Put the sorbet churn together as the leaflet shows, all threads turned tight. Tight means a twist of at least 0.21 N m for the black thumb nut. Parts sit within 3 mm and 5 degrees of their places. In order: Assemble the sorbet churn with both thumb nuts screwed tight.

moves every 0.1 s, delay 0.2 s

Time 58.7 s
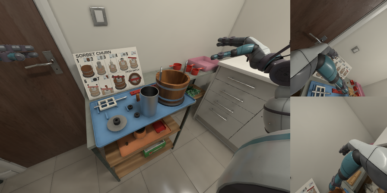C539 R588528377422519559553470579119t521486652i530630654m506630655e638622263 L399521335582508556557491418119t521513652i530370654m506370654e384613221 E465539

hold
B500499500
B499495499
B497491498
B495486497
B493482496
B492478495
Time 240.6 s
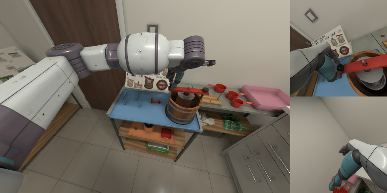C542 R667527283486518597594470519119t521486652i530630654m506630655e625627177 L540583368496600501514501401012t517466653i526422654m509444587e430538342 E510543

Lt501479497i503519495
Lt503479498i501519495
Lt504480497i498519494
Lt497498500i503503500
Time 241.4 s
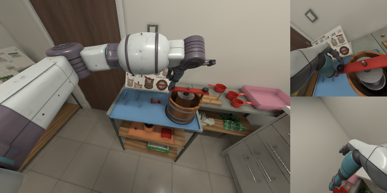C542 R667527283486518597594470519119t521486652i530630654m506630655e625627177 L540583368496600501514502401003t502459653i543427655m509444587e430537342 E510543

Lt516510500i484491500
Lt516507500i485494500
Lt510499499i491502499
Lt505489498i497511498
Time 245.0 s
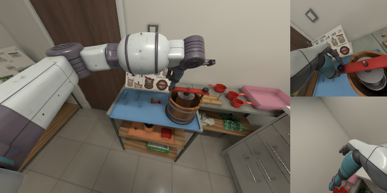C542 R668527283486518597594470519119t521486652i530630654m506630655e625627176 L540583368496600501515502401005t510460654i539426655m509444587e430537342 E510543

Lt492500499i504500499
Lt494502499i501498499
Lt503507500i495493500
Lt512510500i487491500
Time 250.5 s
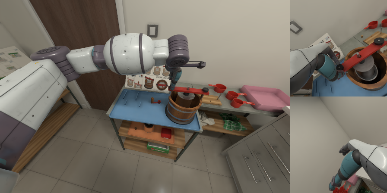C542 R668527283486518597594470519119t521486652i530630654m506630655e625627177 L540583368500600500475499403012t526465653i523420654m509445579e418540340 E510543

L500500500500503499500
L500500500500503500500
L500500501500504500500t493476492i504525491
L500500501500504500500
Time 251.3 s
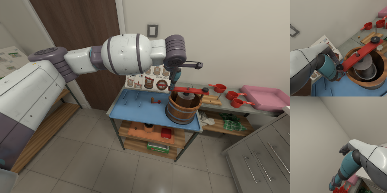C542 R667527283486518597594470519119t521486652i530630654m506630655e625627177 L541583368500600500467500406012t525465653i523420654m509445579e415540340 E510543

L500500500499506500500
L500500500499505500500t492476492e496497499
L500500500500504500500
L500500500500503500500
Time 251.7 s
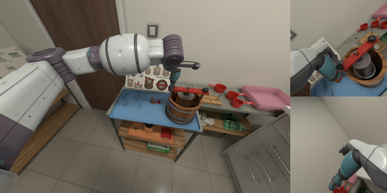C542 R667527283486518597594470519119t521486652i530630654m506630655e625627177 L540583368500600500460500408012t525465653i523420654m509445579e414541339 E510543

L500500500500504500500
L500500501500505500500
L500500501500507499500
L499500500500507499500t491476492
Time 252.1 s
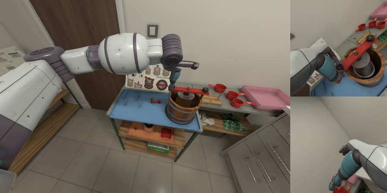C542 R667527283486518597594470519119t521486652i530630654m506630655e625627177 L540583368499600500456500410012t525465653i523420654m509445579e413540339 E510543

L500500500500498500500
hold
hold
hold
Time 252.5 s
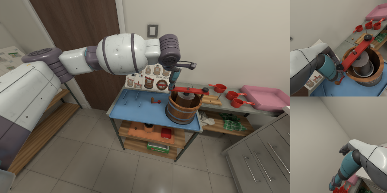C542 R668527283486518597594470519119t521486652i530630654m506630655e625627177 L541583368500600500454500411012t524465653i523420654m509445579e412541339 E510543

hold
Lt495484495i503517495
Lt499496499i501504499
Lt500501500i500499500
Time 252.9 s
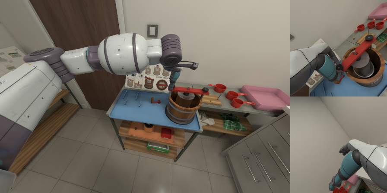C542 R667527283486518597594470519119t521486652i530630654m506630655e625627177 L541583368500600500455500411013t523465653i523420654m509445579e412541339 E510543

hold
Lt499500500
Lt499501500i500499500
Lt499503500i500497500
Lt498507500i499493500m500501505
Lm500500507
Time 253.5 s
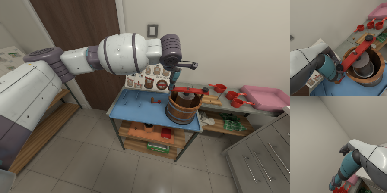C542 R667527283486518597594470519119t521486652i530630654m506630655e625627177 L541583368500600500454500411017t524468653i523417655m509445579e412541339 E510543

Lt498503500m500500507
Li500499500m499500507
Lm499500506
Lm500501504
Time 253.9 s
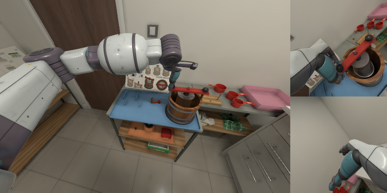C542 R667527283486518597594470519119t521486652i530630654m506630655e625627177 L541583368500600500454500411025t522474653i522411655m509445586e412541339 E510543

Lm500500503
hold
hold
L499488501500501501500
L496478503500503501500
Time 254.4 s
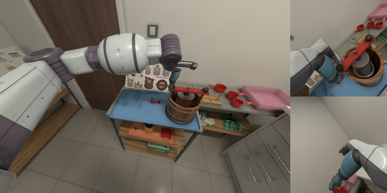C542 R667527283486518597594470519119t521486652i530630654m506630655e625627177 L541583368500600500454500411025t521473653i522410655m508446592e412541339 E510543

L490480507501509502500
L483490511502515503500e481493494
L480497514503518504500e476494492
L479501514503518504500e477499492
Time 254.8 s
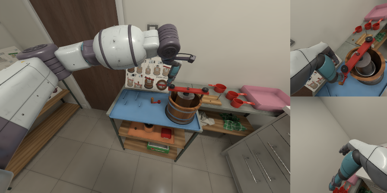C542 R667527283486518597594470519119t521486652i530630654m506630655e624627177 L537576370497600502446500416025t521473653i522410655m508446593e410538338 E510543

L480504512503518503500
L482509511503518503500
L483510511504518503500
L483514509504518503500
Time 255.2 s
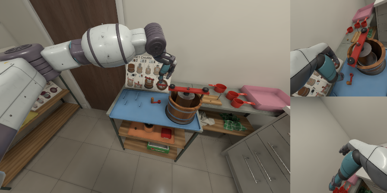C542 R667526283486518597594470519119t521486652i530630654m506630655e625627176 L528577376493599508425500434025t521473653i522410655m508446593e400537335 E510543

L484518507504518503500
L485521506504518502500
L486524505504518502500e485510492
L487526504505518502500e486511492
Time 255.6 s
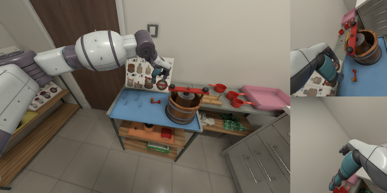C542 R667526283486518597594470519119t521486652i530630654m506630655e625627176 L522584380491598517409500457025t521473653i522410655m508446593e393541331 E510543

L488528504505518501500e487514492
L488533504504517501500e488517492
L490535503503514500500e491517493
L493536501503511500500e494517494
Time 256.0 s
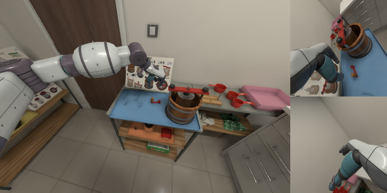C542 R667527283486518597594470519119t521486652i530630654m506630655e625627177 L516595382495596526401500484025t521473653i522410655m508446593e387546328 E510543

L496533501502507500500e497515496
L498529500501504500500
L499526500501503500500
L500521500
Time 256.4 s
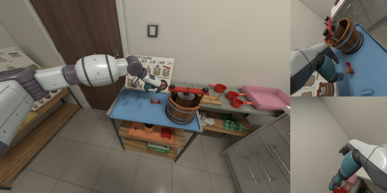C542 R668527283486518597594470519119t521486652i530630654m506630655e625627177 L514610383499595530400500498025t521473653i522410655m508446593e384553325 E510543

L500513499
hold
L500500500
hold
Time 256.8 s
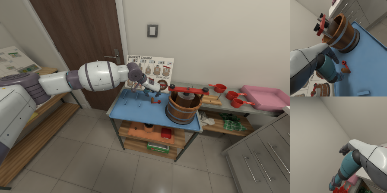C542 R667527283486518597594470519119t521486652i530630654m506630655e625627176 L514618383500595531400500500025t521473653i522410655m508446593e384558324 E510543

hold
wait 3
L503510503500501500500
L506521506
L505528508500501500500
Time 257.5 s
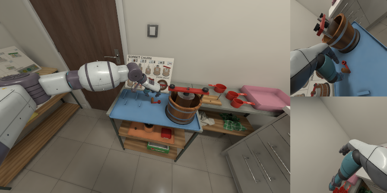C542 R667527283486518597594470519119t521486652i530630654m506630655e625627177 L514618384500595531400500500025t521473653i522410655m508446593e384558324 E510543

L503527509e507509502
L500523507
L499516505
L500508502
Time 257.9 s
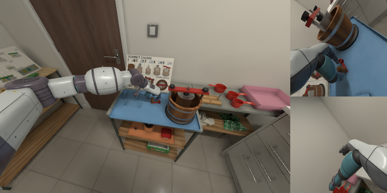C542 R667527283486518597594470519119t521486652i530630654m506630655e625627176 L516630387500595531400500502025t521473653i522410655m508446593e387563325 E510543

hold
L500500500
hold
hold
hold
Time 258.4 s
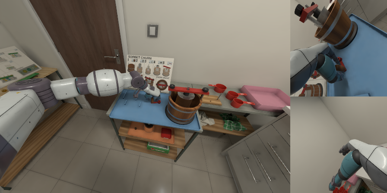C542 R667527283486518597594470519119t521486652i530630654m506630655e625627177 L516633388501595531400500502025t521473653i522410655m508446593e388565325 E510543

hold
hold
L499498499
L497496498
L497496498
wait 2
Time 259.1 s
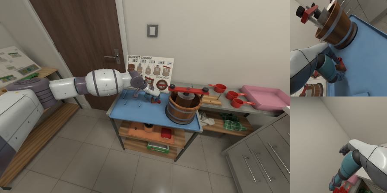C542 R667527283486518597594470519119t521486652i530630654m506630655e625627177 L515632387501595531400500502025t521473653i522410655m508446593e388564325 E510543

hold
Lt500496500i500503500
Lt500493500i501507500
Lt500490500i501510500
Lt500489500i501511500
Lt500489500i501511500
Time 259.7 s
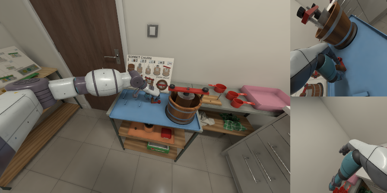C542 R667527283486518597594470519119t521486652i530630654m506630655e625627177 L515632387501595531400500502020t521470653i523413655m508446593e387564325 E510543

Lt500500499i500502500
Lt501497498i501505498m500500499
Lt501492497i501509497m500501496
Lt501489497i502510497
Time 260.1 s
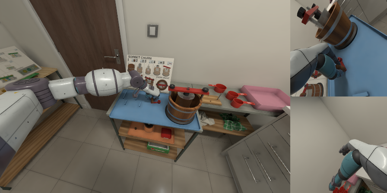C542 R667527283486518597594470519119t521486652i530630654m506630655e625627177 L515631387501595531400500502008t521462654i523422656m508446593e387564325 E510543

Lm500500496
Lt501489497i502510497m500500496
Li501510497m500500496
Lm500500496
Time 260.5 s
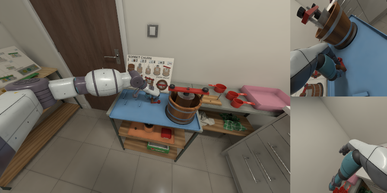C542 R667527283486518597594470519119t521486652i530630654m506630655e625627177 L515632387501595531400500502006t522462653i524424655m508446589e387564325 E510543

hold
Lm500500496
L500498500
L501488500500496500500m500500497
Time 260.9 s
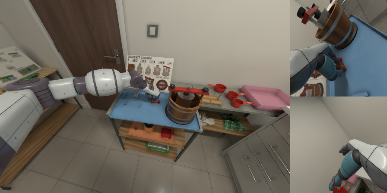C542 R667527283486518597594470519119t521486652i530630654m506630655e625627177 L515632387501595531400500502006t522461652i524424654m509446584e387564325 E510543

L503475499500491500500m500499498
L505464498500486500500
L507458497500483500500e503481506
L509456497500482500500e507480508
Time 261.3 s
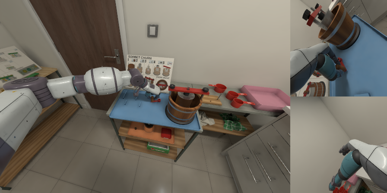C542 R667527283486518597594470519119t521486652i530630654m506630655e625627176 L515626387499595531400500495006t522461652i524424654m509446580e387562325 E510543

L510456497500482500500e509482508
L510457497500482500500e513483509
L510457496500482501500e517481511
L510458496500482501500e518480511
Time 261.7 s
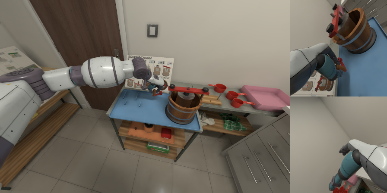C542 R667527283486518597594470519119t521486652i530630654m506630655e625627177 L518608386491595529405500469007t522461652i524424654m509445579e389554328 E510543

L510457496501482500500e520479511
L510457496501482500500e522477511
L510459496500482501500e524477511
L513462494500482501500e530477512
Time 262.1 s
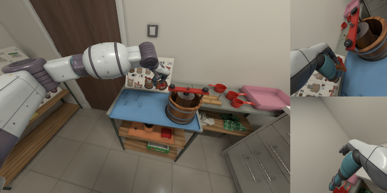C542 R667527283486518597594470519119t521486652i530630654m506630655e625627177 L522589384483595526417500444007t522461652i524424654m509445579e396546333 E510543

L517468491500482501500e534478512
L520474489500482501500e536479511
L523477486501482501500
L527485482501482501500
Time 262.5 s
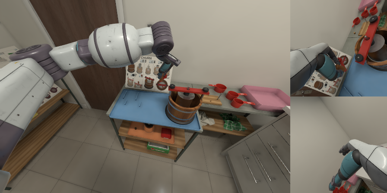C542 R667527283486518597594470519119t521486652i530630654m506630655e625627176 L527573381477595520435500424007t522461652i524424654m509445579e408537337 E510543

L531491480500482501500
L534496478500482501500e554488507
L536499475500482501500e554472503
L537500474500482501500e553454497
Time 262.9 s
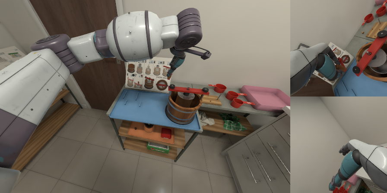C542 R668527283486518597594470519119t521486652i530630654m506630655e625627177 L538566374472595513459501409007t522461652i524424654m509445579e427531342 E510543

Re498499500 L536499474500482501500e555448491
L536498475500482500500e555448486
L534502475500482500500e557454482
L532501478500482500500e553467482
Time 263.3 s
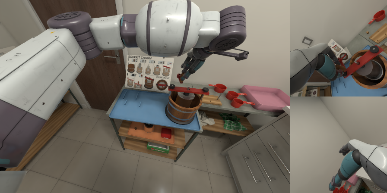C542 R667527283486518597594470519119t521486652i530630654m506630655e625627177 L553565362469595505485501401007t522461652i524424654m509445579e450514341 E510543

L528505481500483500500e546489487
L518511488500486500500e531505494
L509513494500490500500e518509498
L502508499500495500500
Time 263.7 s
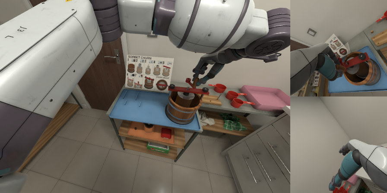C542 R667527283486518597594470519119t521486652i530630654m506630655e625627177 L567566352468595496513500401007t522461652i524424654m509445579e472500334 E510543

hold
hold
L501500499
hold
